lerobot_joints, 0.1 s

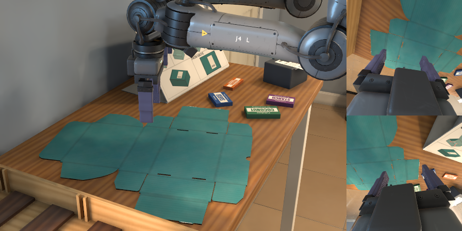R joints 5 0 -5 97 1 -102 3, 461 -214 1045, 0 0 -100, 0 -100 0, 94. L joints 7 -3 -19 90 -1 -98 21, 454 98 1026, 0 0 -100, 0 -100 0, 94. Torso joints 782. Base. Camera 297 1024 1457, 10 -90 -43, -99 -11 0
{"right_j1.pos": 5.2, "right_j2.pos": -0.3, "right_j3.pos": -4.6, "right_j4.pos": 96.6, "right_j5.pos": 1.1, "right_j6.pos": -101.7, "right_j7.pos": 3.5, "right_grip.pos": 100, "left_j1.pos": 7.4, "left_j2.pos": -2.7, "left_j3.pos": -19.4, "left_j4.pos": 90.3, "left_j5.pos": -1.2, "left_j6.pos": -98.3, "left_j7.pos": 20.7, "left_grip.pos": 100, "t1.pos": 782.3, "forward.pos": 0.0, "left.pos": 0.0, "turn_left.pos": 0.0}

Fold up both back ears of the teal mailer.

{"right_j1.pos": 5.2, "right_j2.pos": -0.2, "right_j3.pos": -4.7, "right_j4.pos": 96.5, "right_j5.pos": 1.1, "right_j6.pos": -101.8, "right_j7.pos": 3.6, "right_grip.pos": 100, "left_j1.pos": 7.3, "left_j2.pos": -2.8, "left_j3.pos": -19.3, "left_j4.pos": 90.4, "left_j5.pos": -1.2, "left_j6.pos": -98.3, "left_j7.pos": 20.7, "left_grip.pos": 100, "t1.pos": 782.3, "forward.pos": 3.3, "left.pos": 17.3, "turn_left.pos": -2.7}
